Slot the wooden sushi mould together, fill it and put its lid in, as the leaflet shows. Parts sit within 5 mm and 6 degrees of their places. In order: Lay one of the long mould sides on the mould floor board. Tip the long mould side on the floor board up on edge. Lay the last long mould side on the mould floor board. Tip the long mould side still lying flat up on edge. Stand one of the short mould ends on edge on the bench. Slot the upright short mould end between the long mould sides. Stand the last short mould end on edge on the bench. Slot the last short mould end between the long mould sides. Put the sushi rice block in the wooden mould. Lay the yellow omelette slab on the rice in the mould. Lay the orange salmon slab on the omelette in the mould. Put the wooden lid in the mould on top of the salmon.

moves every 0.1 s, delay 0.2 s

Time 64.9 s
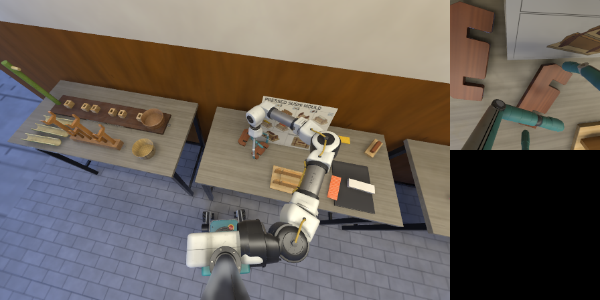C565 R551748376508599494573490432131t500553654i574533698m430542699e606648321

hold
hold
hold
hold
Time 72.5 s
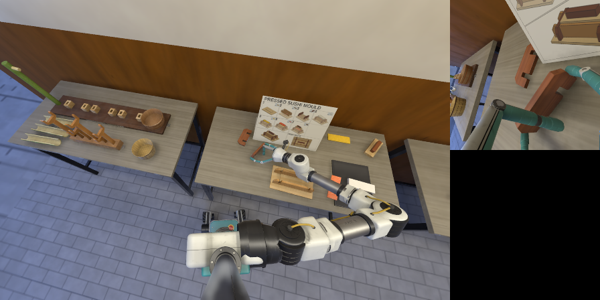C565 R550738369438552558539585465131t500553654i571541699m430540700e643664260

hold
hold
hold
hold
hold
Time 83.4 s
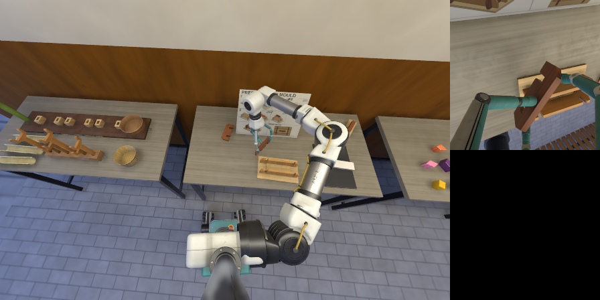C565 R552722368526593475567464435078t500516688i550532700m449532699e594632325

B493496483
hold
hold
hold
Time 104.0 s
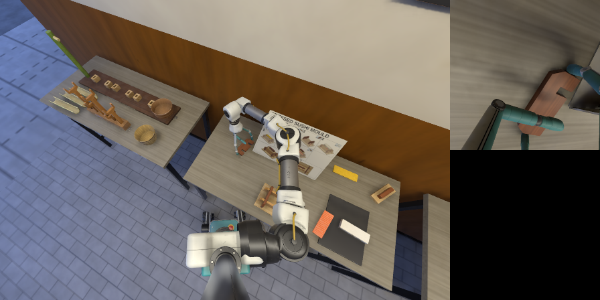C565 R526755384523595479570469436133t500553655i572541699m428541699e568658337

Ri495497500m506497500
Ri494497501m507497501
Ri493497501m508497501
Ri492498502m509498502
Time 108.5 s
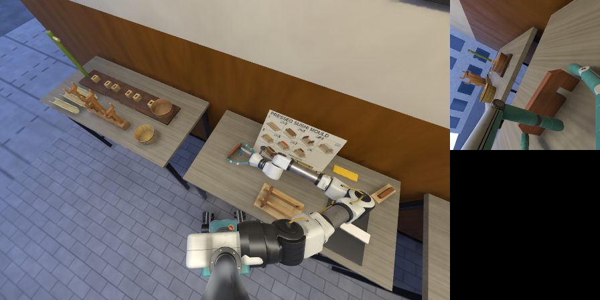C565 R515737369429530564521596479143t500553655i578545701m422545701e635682276

hold
R497497500497500497500
R495495502494500494500
R494493503491500490500
R494493504488500487500
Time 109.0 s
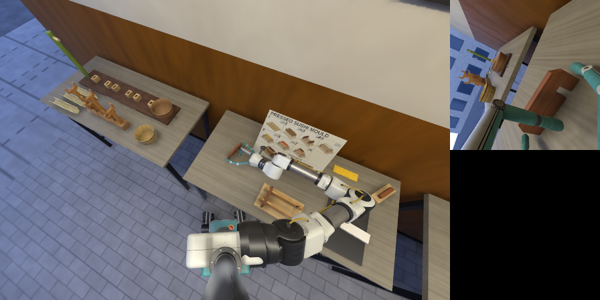C565 R514736369430533563523595477145t500553655i579546700m421546700e635679278

R494492504485500484500e491456536
R494492505484499482500
R492492505481499479500
R490491506476499474500
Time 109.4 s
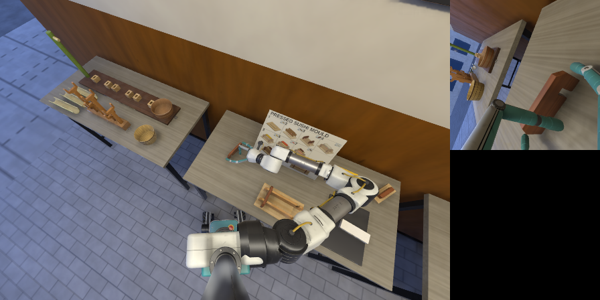C565 R513736370436552557537586464145t500553655i579546700m421546700e633667289

R488490506471499468500
R488490506467499464500
R489490505465499462500
R490492503465499461500
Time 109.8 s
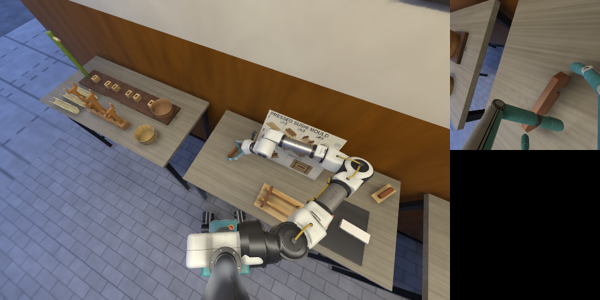C565 R512736372457582538560557444145t500553655i579546700m421546700e620655308

R491494502465499461500
R492497501466500461500
R494498501468500464500
R495499500474500470500
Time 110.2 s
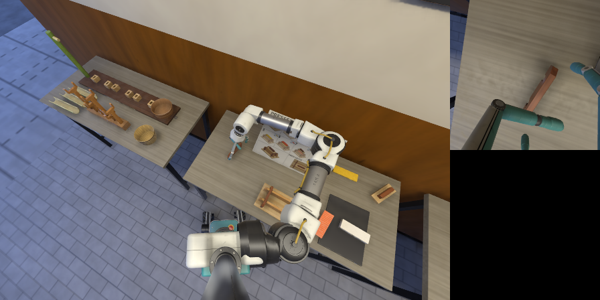C565 R513736371497600502574504433145t500553655i579546700m421546700e592647329

R496499499481500478500
R498499499489500487500
hold
hold
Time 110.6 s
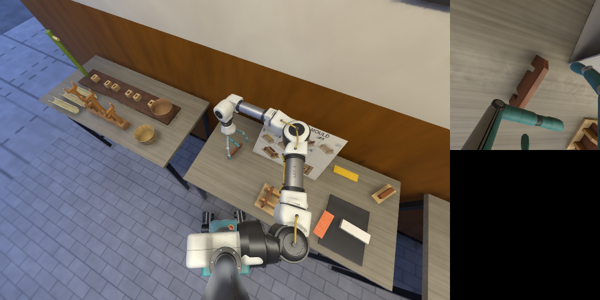C565 R514736369524594477570467437145t500553655i579546700m421546700e569647336

R500499498500500499500
hold
Rt500498504i498499500m501499500
Rt500486515i491495501m509495501
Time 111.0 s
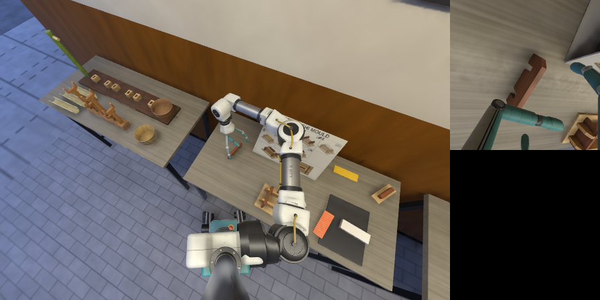C565 R514736369526593476569464437145t500553655i579546700m421546700e567648337

Rt500486516i490494502m510494502
Rt500485515i490494502m510494502
Rt500484514i491495501m509495501
Rt500483513i493496500m507496500
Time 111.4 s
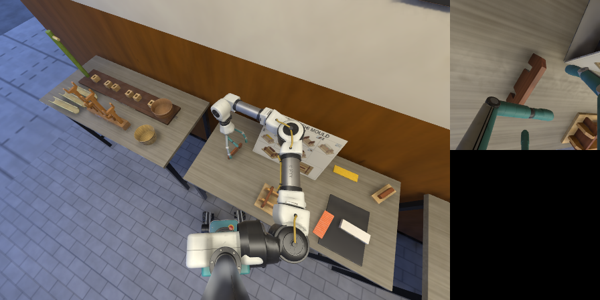C565 R514736369526593476569464437119t500538672i569540702m431540702e567648337

Rt500482512i494497499m506497499
Rt500481511i494497499m506497499
Rt500481510i494497499m506497499
Rt500480509i494496499m506496499
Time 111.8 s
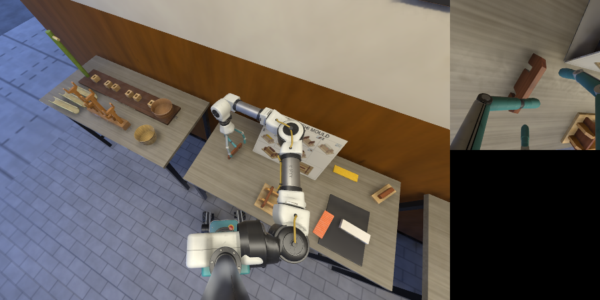C565 R514736369526593476569464437090t500515688i560535701m440535701e567648337

Rt500484508i494497499m506496499
Rt500490505
hold
hold
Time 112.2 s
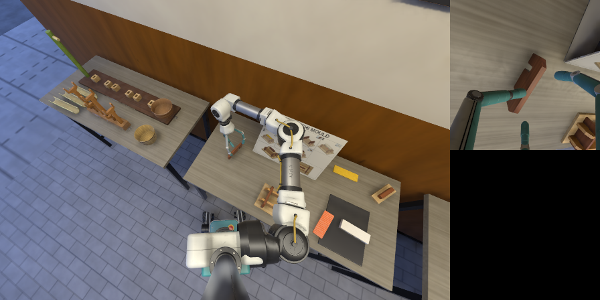C565 R514736369526593476569464437074t500493699i553531700m447530700e567648337

R499500499t500499500
R500509498
R501518497
R500524498e497512501
R499524500e495511501
R498516501
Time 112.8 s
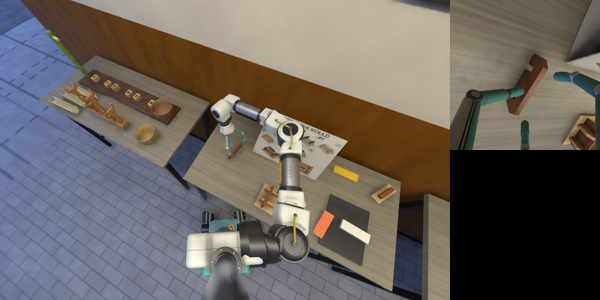C565 R514739369526593476569464437074t500491700i552531700m448530700e567650337

hold
hold
R499500499
hold
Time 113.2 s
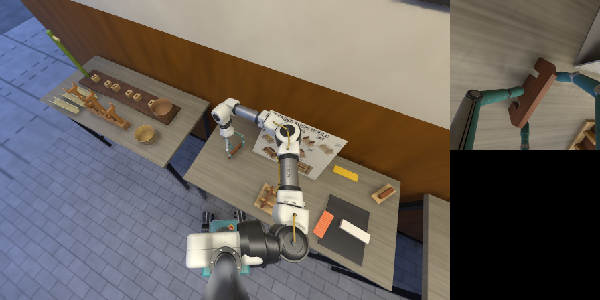C565 R514745369526593476569464437074t500491700i552531700m448530700e565652337

hold
Rt500519493
hold
Rt500518492
Rt500517491i500499500
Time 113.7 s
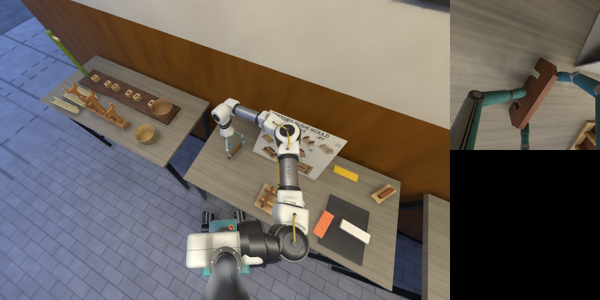C565 R514745369526593476569464437072t500506694i552531700m448530700e565652337

Rt500517490i500498499m500500499
Rt500517490i500496499m500498499
Rt500516489i499493499m500494499
Rt500516489i498489500m501489500
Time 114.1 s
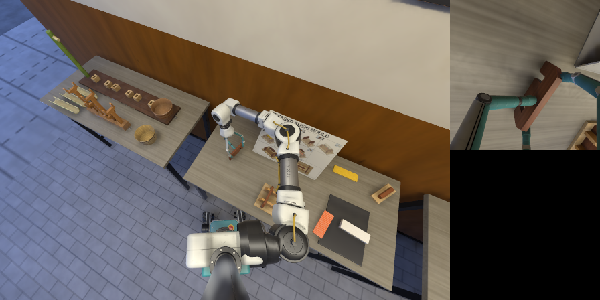C565 R514745369526593476569464437083t500517688i553534699m447535699e565652337

Rt500516489i498485500m502484500
Ri496482501m504482501
hold
hold
R499486498
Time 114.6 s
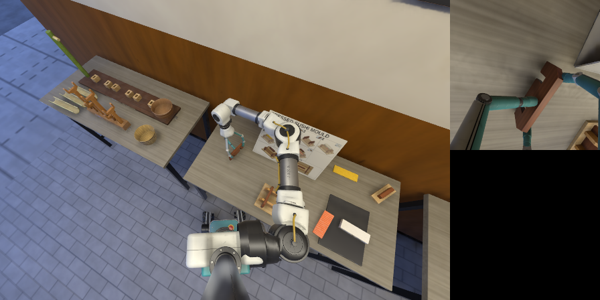C565 R514745369526593476569464437083t500517688i553534699m447535699e565652337

R497472496
R492454487
R487447476
R484457468
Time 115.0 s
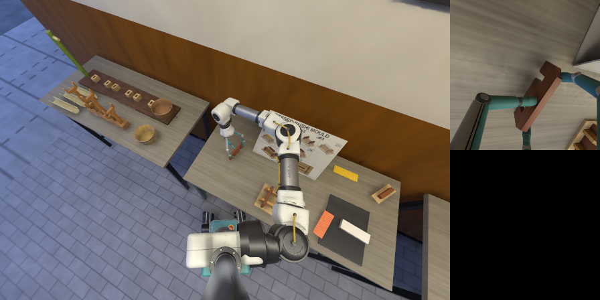C565 R514740369526593476569465437082t500516688i553533699m448534699e566648337

R484473468
R488487476
hold
hold
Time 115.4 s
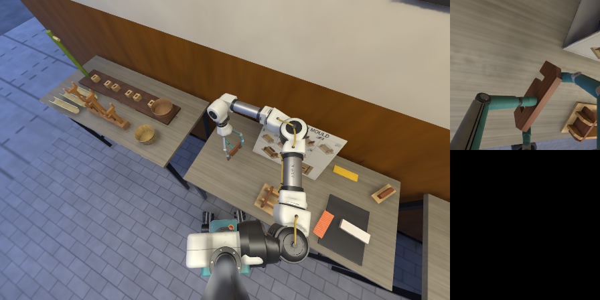C565 R509728360526594477569465437082t500516688i553533699m448534699e568642336

hold
hold
hold
B499498499
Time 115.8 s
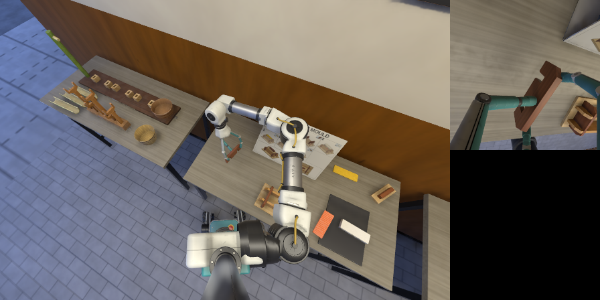C565 R508727358526593476569464437082t500516688i553533699m448534699e568642336

B496493497
B492485495
B487476492
R503499499500500500500 B482467489
B478460486
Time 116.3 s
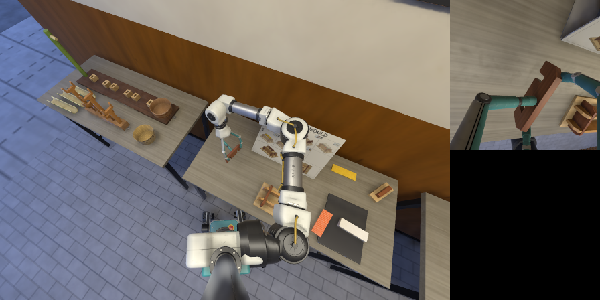C565 R510727358527593476569464437082t500516688i553533699m448534699e573642335

B475454483
B472450481
R501499498 B469446480
B467443478
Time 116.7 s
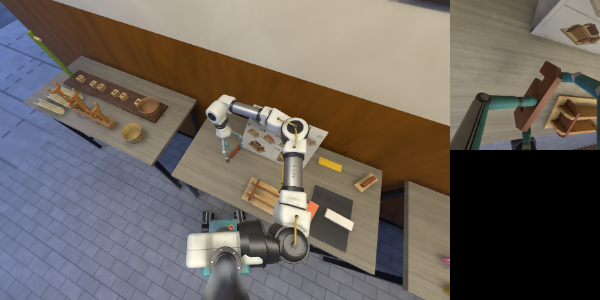C565 R511727358527593476569464437082t500516688i553533699m448534699e574642334

B465440477
B464438477
B464437477
B465439477
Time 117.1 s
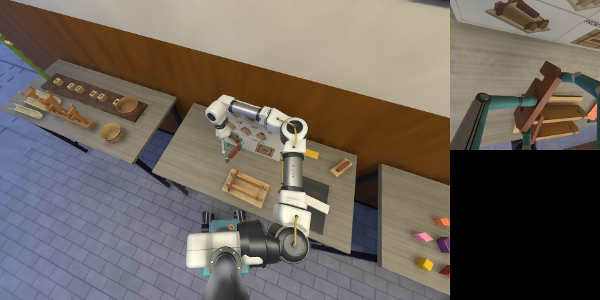C565 R509727358527593476569464437082t500516688i553533699m448534699e573642334

B467441478
B469444479
B471448481
B473453483
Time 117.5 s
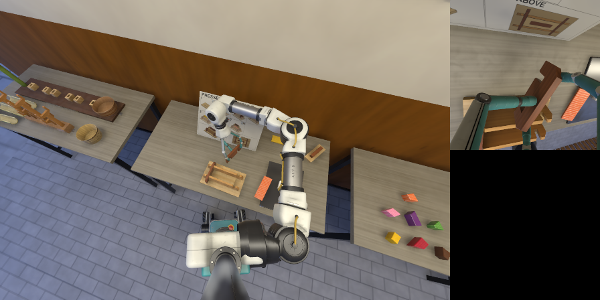C565 R508727358526593476569464437082t500516688i553533699m448534699e571642335

B477459485
B481466487
B485474490
B490481493
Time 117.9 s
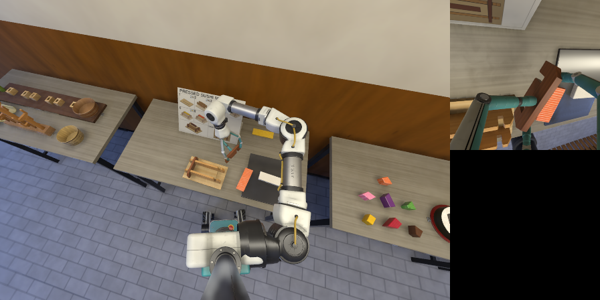C565 R507727358526593476569464437082t500516688i553533699m448534699e567642336

B494490496
hold
hold
hold
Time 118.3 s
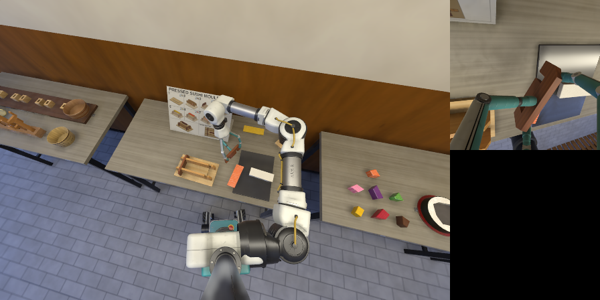C565 R506727358526593476569464437082t500516688i553533699m448534699e563642336

hold
hold
R493495493500497501500 B500500500
R481491486501494501500
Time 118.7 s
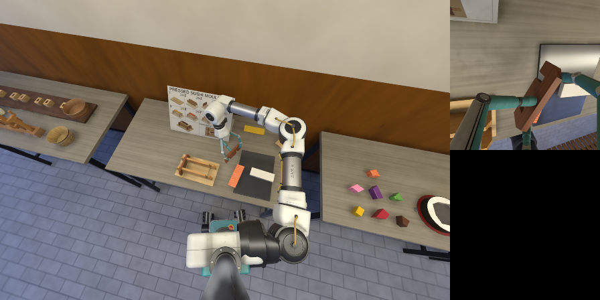C565 R508727358527593476569464437082t500516688i553533699m448534699e567642336

R463486474502488502500
R449484465502484502500
R439487458502480503500
R435492454502478503500
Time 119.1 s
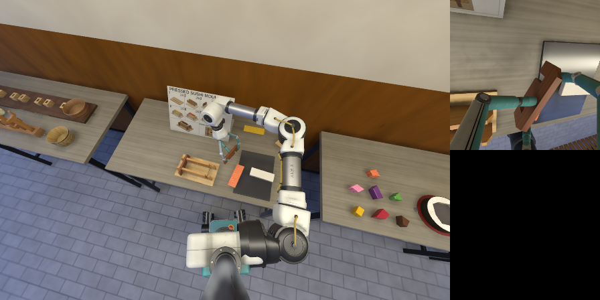C565 R501725354527594479574466442082t500516688i553533699m448534699e562640337

R434498454502478504500
R438503456502479504500
R450506464501483504500
R463507473501487503500
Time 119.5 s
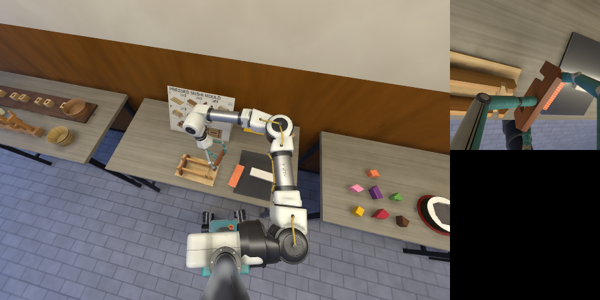C565 R482723341528595488587470461082t500516688i553533699m448534699e547639337

R478505484
hold
hold
R499499498
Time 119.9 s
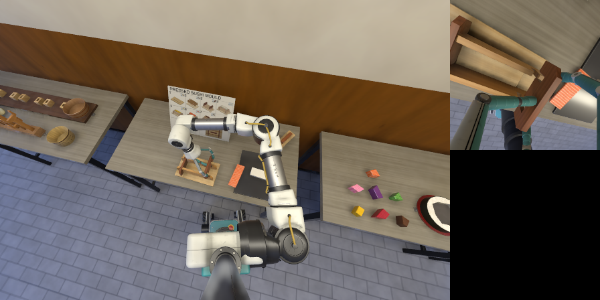C565 R471725333527596493592472473082t500516688i553533699m448534699e539640337

hold
hold
R503500498500501503500
R506501497501502505500
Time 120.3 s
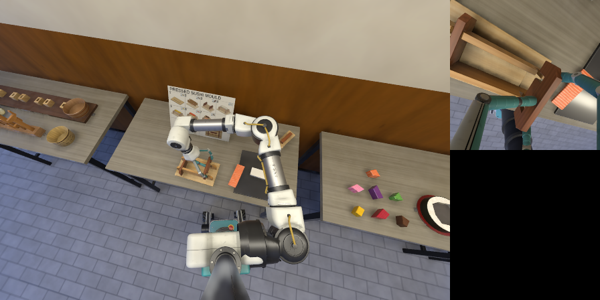C565 R470725333526596493592473473082t500516688i553533699m448534699e539640337

R506501497
R504500497
R501499498500501501500
hold
